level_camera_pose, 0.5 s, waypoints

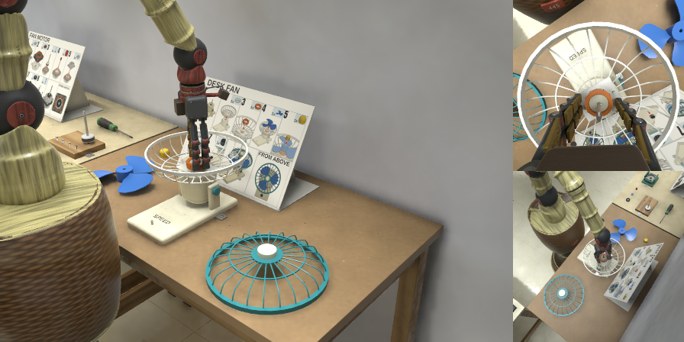R -162 624 1324, 0 100 0, -35 0 94, 69. Camera 779, 0 45 89, 100 0 0
R460656581500600500465500594069

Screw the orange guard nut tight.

R460656581500600500455500589045
